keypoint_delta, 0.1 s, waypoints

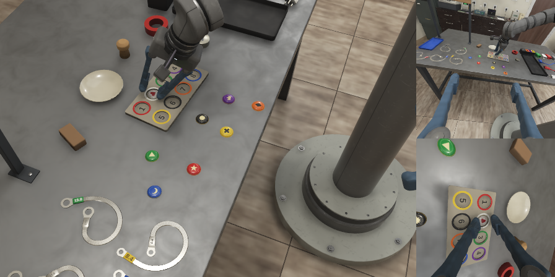R -113 745 667, -41 91 7, -89 -42 16, 26. L 326 544 377, -82 46 35, 39 -1 92, 124. Camera 776, 1 82 58, 100 -1 0

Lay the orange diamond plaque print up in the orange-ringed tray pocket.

R497493500498500501498500501
